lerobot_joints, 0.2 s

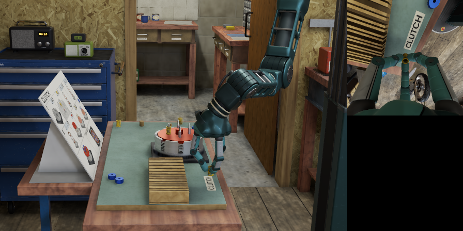R joints -61 22 78 -37 -84 -113, 355 364 87, 0 0 -100, -99 13 0, 11, tips 0 -14 152, 13 7 152, -11 7 152. Torso joints 836. Base. Camera 440 1655 597, 1 -96 -27, -100 -2 2
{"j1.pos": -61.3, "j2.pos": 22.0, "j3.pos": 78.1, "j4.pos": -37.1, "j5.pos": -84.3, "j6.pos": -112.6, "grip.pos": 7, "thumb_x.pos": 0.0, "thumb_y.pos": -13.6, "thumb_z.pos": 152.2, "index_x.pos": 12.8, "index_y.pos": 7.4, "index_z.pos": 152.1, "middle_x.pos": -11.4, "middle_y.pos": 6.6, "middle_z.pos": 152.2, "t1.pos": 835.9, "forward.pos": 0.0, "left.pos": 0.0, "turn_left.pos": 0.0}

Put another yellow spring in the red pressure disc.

{"j1.pos": -56.5, "j2.pos": 18.2, "j3.pos": 89.3, "j4.pos": -37.7, "j5.pos": -91.8, "j6.pos": -115.0, "grip.pos": 0, "thumb_x.pos": 0.0, "thumb_y.pos": -3.2, "thumb_z.pos": 147.1, "index_x.pos": 0.8, "index_y.pos": 0.4, "index_z.pos": 145.1, "middle_x.pos": 2.2, "middle_y.pos": -1.6, "middle_z.pos": 143.7, "t1.pos": 835.9, "forward.pos": -0.2, "left.pos": 0.0, "turn_left.pos": 0.0}
